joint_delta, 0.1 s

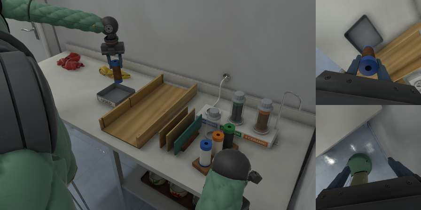R joints -10 27 -8 133 28 -115 26, 455 -292 132, 0 0 -100, 0 -100 0, 110. L joints 43 84 -62 111 -102 73 84, 590 588 226, 0 -1 -100, 83 -55 1, 43. Torso joints 944. Base. Camera 113 -533 804, 44 69 -58, 82 -57 -6

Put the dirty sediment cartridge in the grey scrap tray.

R500500500499500500500500 L480545496495523464452490 B500500500
